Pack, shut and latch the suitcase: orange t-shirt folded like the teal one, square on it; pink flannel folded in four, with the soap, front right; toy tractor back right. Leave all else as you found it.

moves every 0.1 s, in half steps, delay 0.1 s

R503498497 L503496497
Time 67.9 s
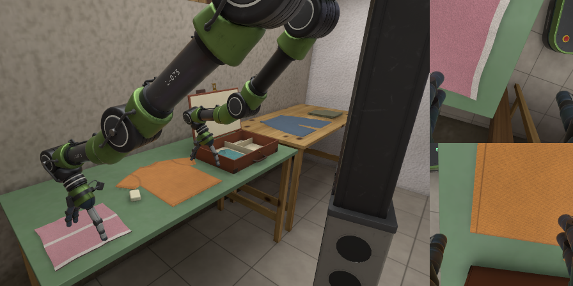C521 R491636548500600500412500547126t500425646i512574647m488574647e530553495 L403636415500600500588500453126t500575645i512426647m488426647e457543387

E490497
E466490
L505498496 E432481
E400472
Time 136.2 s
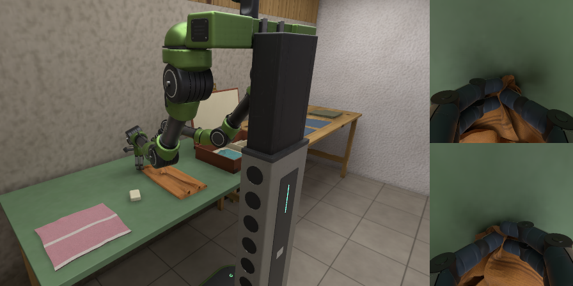C521 R420663600500600500600500493000t500494641i512507644m488508644e512605554 L399663579500600501491499600000t500507642i512493644m488493644e451605490

R500506497t500506498i500494498m500494499 Lt500496499i500503499m500503500
Rt500505498i500495498 Lt500497499
Rt500511495i500490496m500490497 L503506500t500492496i500507497m500507498
R500506497t500514492i500487494m500487495 Lt500490495i500509496m500509497
R499504496t500520488i500483491m500482492 L504506502t500483490i500515493m500515494
Rt500521487i500482490m500481491 Lt500479487i500518491m500518492
R499506496 Lt500478486i500518490m500518491
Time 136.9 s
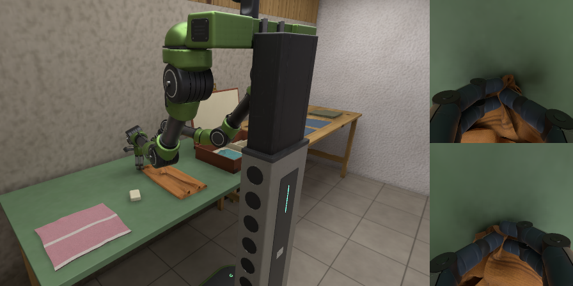C521 R420663599500600500600500493000t500494641i512506644m488507644e512605554 L399663579500600501491499600000t500506642i512494644m488494644e451604490

Rt500521487 L504504499
R500504497
hold
L503506500
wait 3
R503498497 L503498497
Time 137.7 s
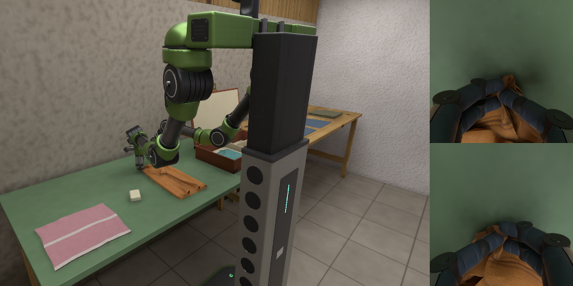C521 R420663599499600500600501493000t500494641i512506644m488507644e512605554 L399663579500600501491499600000t500506641i512494644m488495643e451604490

R504488496503498500500 L504490496500502503500
R507472493504496502500 L507472493501506504500
R510456490507492504500i500482491 L513456491504512507500
R517446484508490509500 L519444485505514509500
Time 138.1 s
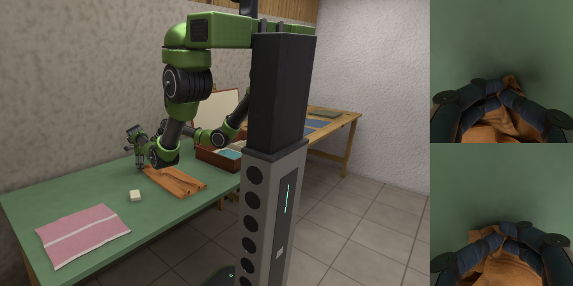C521 R421660599499600502600501495000t500494641i512506644m488507644e514607552 L400660579498600502494498600000t500506641i512494644m488495643e452606489

R523444478510488510500 L525444477507514510500
R531448468511488509500 L531448468508512512500
R537452460511488509500 L538454462508512512500
R545460452512490510500 L545460455511510512500
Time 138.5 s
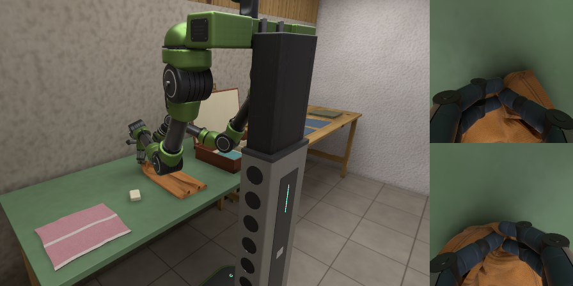C521 R425651594492599508600507503000t500494641i512505644m488507644e521611547 L405651574491599507503493600000t500506641i512494644m488495643e457611482

R550466448511490512500t500522487 L550466448511510512500
R553474445511490509500 L553474445508510512500
R553482445511490509500 L553482445508510512500
R551488446510490507500m500481491 L551488446505510511500
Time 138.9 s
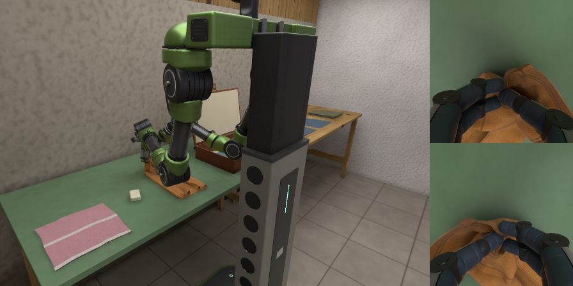C521 R434645585485598514599513510000t500494642i512505644m488507644e533617540 L413645565485598514509488599000t500506641i512494644m488495643e466617470

R550492448510490507500 L550492448505510511500
R550494448511490506500 L550494448505510511500
R551494449511490506500 L551496446507510510500i500518491
R551494446511490506500 L553496445507510510500
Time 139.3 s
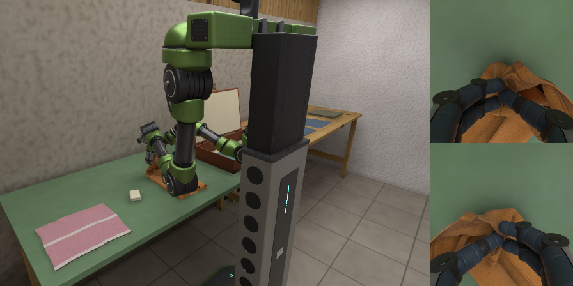C521 R442644576480596520597517517000t500494642i512505644m488507644e545620533 L422644556479596518516485597000t500506641i512494644m488495643e474620459

R553494445510490507500 L554496446505510511500
R553496445510490507500 L554496446505510511500
R553498445510490507500 L554496446505510511500
R551498449510492505500 L548498449505510509500
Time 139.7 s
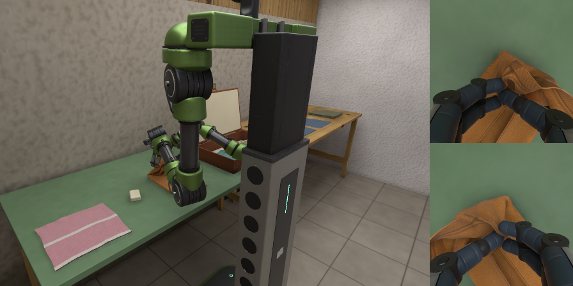C521 R451644567475594524595520524000t500494642i512505644m488507644e558621527 L431644547473594523523483596000t500506641i512495644m488495644e482621446

R545498455510492505500 L545498455505508509500
R534500466507494504500 L534500466504506507500
R522500477 L522500477
R512500489501498501500 L512500486
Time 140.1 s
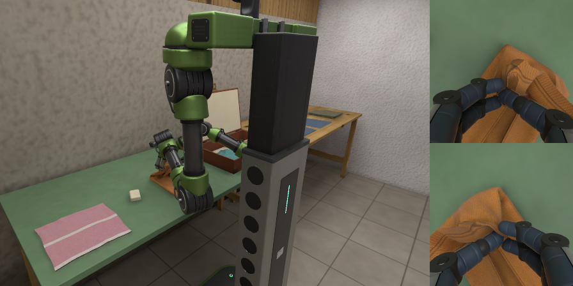C521 R457643560471592528594521528000t500494642i512505644m488507644e568620524 L437644541470592527528481594000t500506641i512495644m488495644e487620436

R506500495 L506498495500502500500
hold
hold
hold
